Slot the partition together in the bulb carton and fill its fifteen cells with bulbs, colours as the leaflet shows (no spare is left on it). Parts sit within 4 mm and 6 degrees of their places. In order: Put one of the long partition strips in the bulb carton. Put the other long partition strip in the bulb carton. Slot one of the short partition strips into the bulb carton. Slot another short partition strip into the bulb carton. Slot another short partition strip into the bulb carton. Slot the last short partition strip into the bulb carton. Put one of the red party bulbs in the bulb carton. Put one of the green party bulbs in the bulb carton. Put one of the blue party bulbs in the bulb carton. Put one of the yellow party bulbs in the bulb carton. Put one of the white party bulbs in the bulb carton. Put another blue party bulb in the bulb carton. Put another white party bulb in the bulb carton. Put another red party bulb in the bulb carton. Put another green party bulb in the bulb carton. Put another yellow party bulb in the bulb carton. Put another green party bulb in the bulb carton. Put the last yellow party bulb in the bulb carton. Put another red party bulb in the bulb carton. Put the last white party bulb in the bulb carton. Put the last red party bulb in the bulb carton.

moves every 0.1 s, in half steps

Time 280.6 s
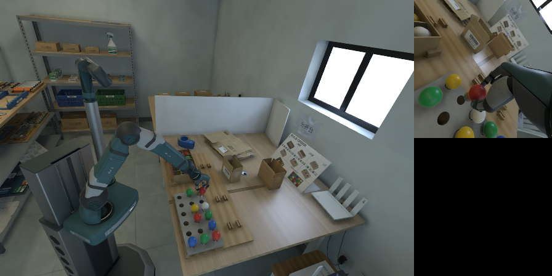C531 R514718469504600494586500551024t515519624i516573626m506543566e430608426

R478444544500490500500m500501498
R464464570500484500500
R456484589499480502500
R451496598499478502500m500501498
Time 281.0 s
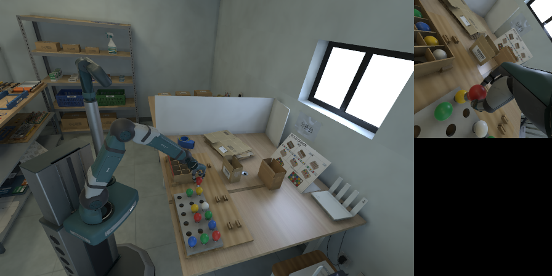C531 R507711484504600494579500561025t515519624i516573626m506544564e425606428

R449500603500476500500
R446500604500478500500
R446500604502478501500
R446500601503478500500
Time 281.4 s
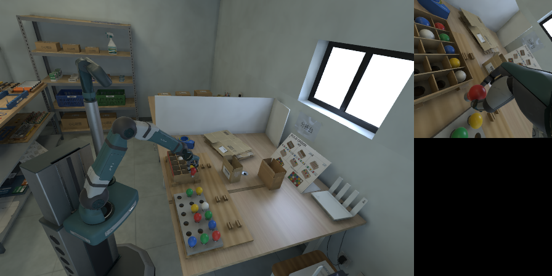C531 R497711505505600495568501574025t515519624i516573626m506545562e423607435

R446500601501478498500
R446498604500480500500
R446500604502480501500
R446500601502482501500
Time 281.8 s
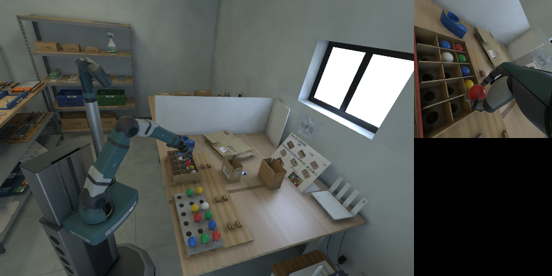C531 R486711526506600495556500583025t515519624i516573626m506545562e423611444

R445500598500482500500
R449504593501482498500
R460518574501486498500
R472532552502492501500
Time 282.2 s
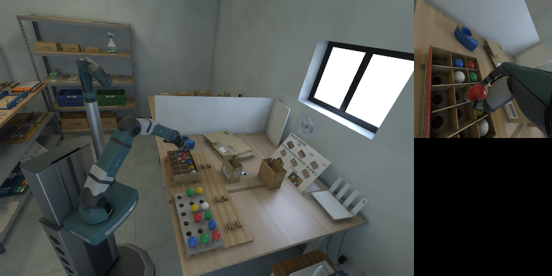C531 R477713543507600496546501589025t515519624i516573626m506545562e422616453

R484538525
R492536509
R497522500
hold
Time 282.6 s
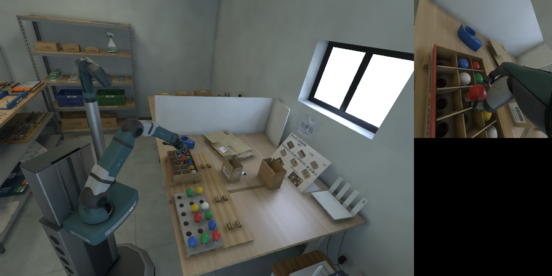C531 R476720545506600496546500589025t515519624i516573626m506545562e423619457

hold
hold
R500514500500498500500
R502530501
R502542501
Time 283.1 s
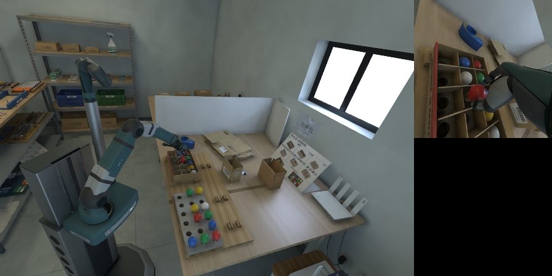C531 R476723546506600496545501589025t515519624i516573626m506545562e424621458

R503546500
R501540498500498500500
R500526500
R500512500
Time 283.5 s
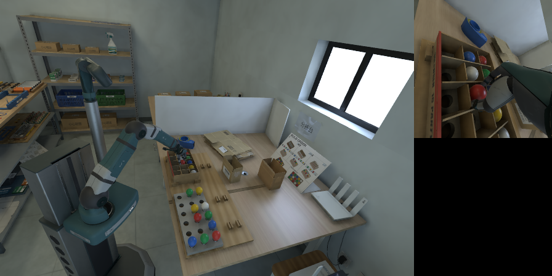C531 R476731546507600496545501590025t515519624i516573626m506545562e426624461

hold
R501500498500500500500
hold
hold
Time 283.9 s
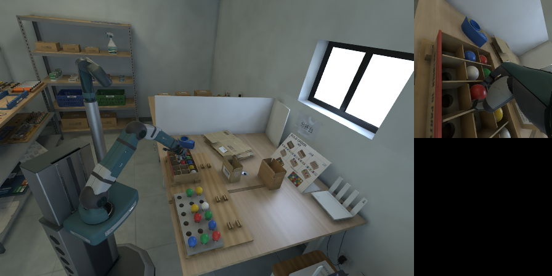C531 R476731546507600496545501589025t516519624i516573626m506545562e426624461

Rt499505499i500494499
R500498500t500502500i500498500
Rt500499500i500501500
R500496500t500497500i500503500
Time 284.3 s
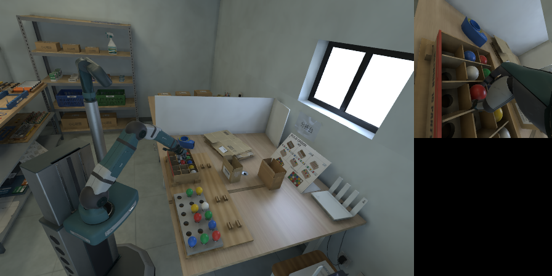C531 R477731546507600496545501589026t516519624i515574626m506545562e426624461

R500494500t500496500i501504500
R498492499t499499500i501500500
R498480499t499496500i500503500
R500468497t499496500i500504500
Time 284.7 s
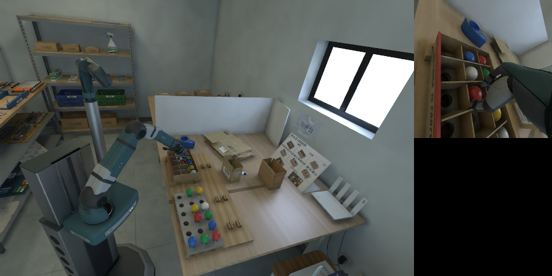C531 R477729545507600496545500589028t516517624i516575626m506545562e425623460

R503462484500502500500t499498500m500499503
R509464465500504500500i500501500m500498507
R518474439500508500500m500499508
R525486416498510499500m500499507
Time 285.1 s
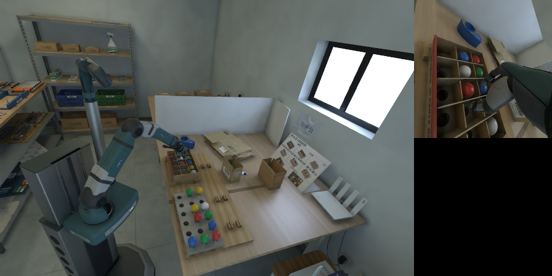C531 R478722538507600496548500588031t515515624i516578626m506543568e424618454

R529496404498512499500m500500505
R530500400498512499500m500500504
R529502398498514499500
R529502398498514499500
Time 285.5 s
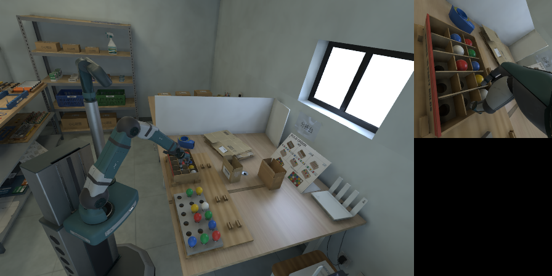C531 R484721518508600495556500583031t515515624i516578626m506543574e423611444

R532500398497514497500
R532502398497514497500
R532506398498516499500
R530512400498518499500
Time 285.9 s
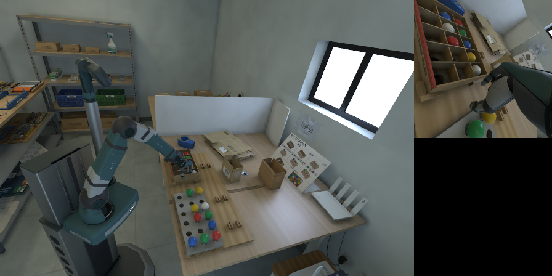C531 R490722497509599493564500576031t515515624i516578626m506543574e423607435

R528520408498516499500
R525528421498514499500
R521526442498512499500
R514518459
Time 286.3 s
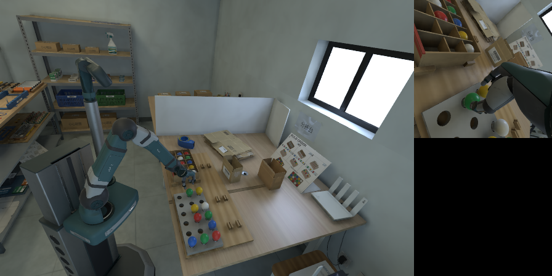C531 R494727481509599492572500569031t515515624i516578626m506543574e425607431

R505510478499504502500
R502504491
R503500497500500500500
hold
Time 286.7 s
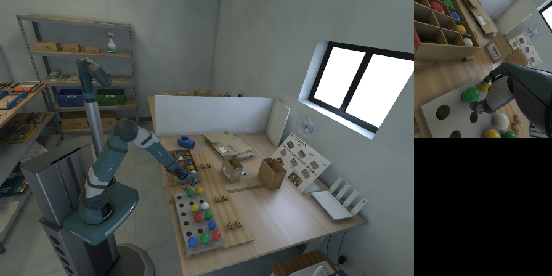C531 R495728478508599491573500568031t515515624i516578626m506543574e426607430

R500502500
R500514500
R500526500t500505500i500495500
R500532500
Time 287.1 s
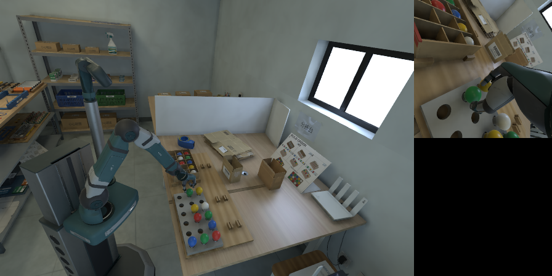C531 R495731478508599491573500568030t515516624i516577626m506543574e428608432

R500530500t500505500i500495500
R500518500t500504500i500495500
Rt500501500i500498500
Rt500505499i500494499m500500499
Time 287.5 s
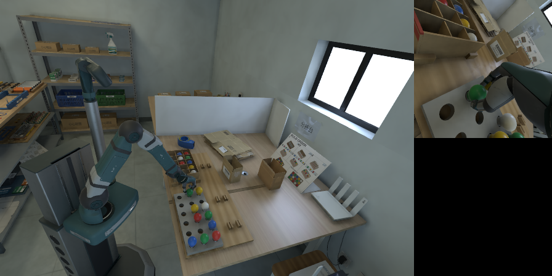C531 R495735479508599491573500568025t515519625i515574626m506543574e430610433

Rt501508499i501491498m500500497
hold
Rt501509499m500500497
R500500500m500500497
R500486500i500492499m500500497
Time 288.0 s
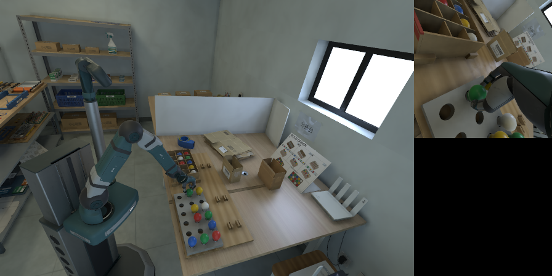C531 R495735479508599491573500568025t515519624i516573625m506544570e430610433

R500464500
R498434499m500500497
R500414500
R497414510500498500500
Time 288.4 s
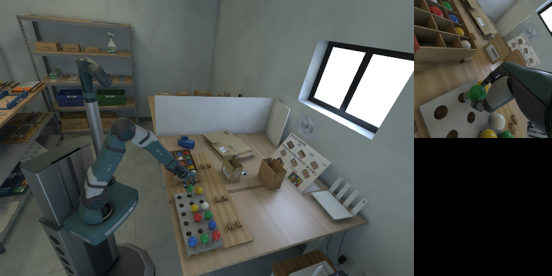C531 R495723479509599491573500568024t515519624i515573625m506544567e423605428

R492428528500494500500m500500497
R485450558500488500500
R477470586500482500500
R470488603500478500500t500508499m500501498
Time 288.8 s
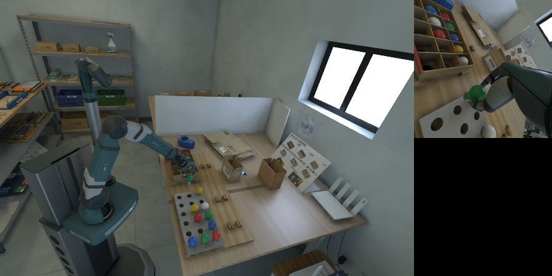C531 R492711489509599492567500574024t515519624i515573625m506544564e417603428

R469496610500478500500
R468500612500478500500
R466500613500480500500
R465500612502480501500
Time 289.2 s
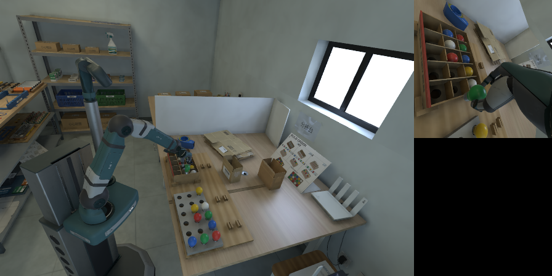C531 R487711512510599492555501584025t515519624i515573625m506545563e419607438

R464504606502482501500
R471518586503486500500
R481532560503490500500
R488538532
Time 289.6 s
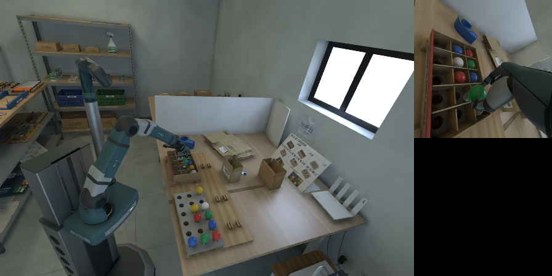C531 R481714530511599494546500589025t515519624i515573625m506545563e422612448

R495536512
R497522503
hold
hold
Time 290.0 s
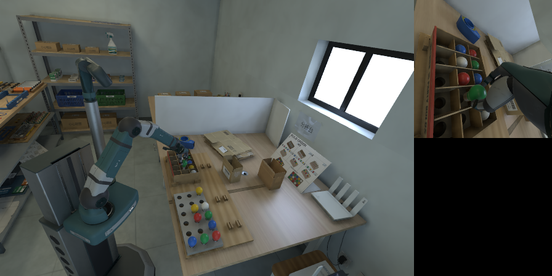C531 R481719532511599494546500589025t515519624i515573625m506545563e423615450

R498500499
R498502499
R500514500
R500528500
